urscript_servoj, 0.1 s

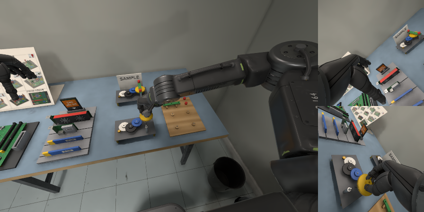R joints 104 36 -110 120 60 -53 63, 476 -32 117, -1 -1 -100, 83 56 -1, 10, tips 13 28 104, 20 50 105, 5 51 105, -8 35 47, -18 35 43. L joints -18 122 31 112 97 -58 43, 500 306 302, 0 0 -100, -100 0 0, 81, tips 13 10 103, 18 -89 104, 3 -90 105, -11 -90 102, -24 -88 86. Torso joints 712. Base. Head -12 47. Camera 132 -14 532, 66 -14 -73, -21 -98 0
servoj([1.8094, 0.6305, -1.9278, 2.0919, 1.0482, -0.9179, 1.1008]) # right
rq_move(224) # right
set_thumb([0.013, 0.028, 0.104]) # right
set_index([0.020, 0.050, 0.105]) # right
set_middle([0.005, 0.051, 0.105]) # right
set_ring([-0.008, 0.035, 0.047]) # right
set_little([-0.018, 0.035, 0.043]) # right
servoj([-0.3084, 2.1228, 0.5347, 1.9628, 1.6967, -1.0092, 0.7444]) # left
rq_move(0) # left
set_thumb([0.013, 0.010, 0.103]) # left
set_index([0.018, -0.089, 0.104]) # left
set_middle([0.003, -0.090, 0.105]) # left
set_ring([-0.011, -0.090, 0.102]) # left
set_little([-0.024, -0.088, 0.086]) # left
set_torso([0.712])
set_base([0.000, 0.000, 0.0000])
set_head([-0.2089, 0.8214])

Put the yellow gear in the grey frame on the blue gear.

servoj([1.7803, 0.6057, -1.9342, 2.0771, 1.0007, -0.9108, 1.1336]) # right
rq_move(255) # right
set_thumb([0.014, 0.040, 0.100]) # right
set_index([0.019, 0.044, 0.103]) # right
set_middle([0.005, 0.045, 0.103]) # right
set_ring([-0.009, 0.035, 0.047]) # right
set_little([-0.018, 0.034, 0.044]) # right
servoj([-0.3074, 2.1224, 0.5354, 1.9627, 1.6984, -1.0101, 0.7436]) # left
set_base([0.000, 0.000, 0.0003])
set_head([-0.2067, 0.8194])
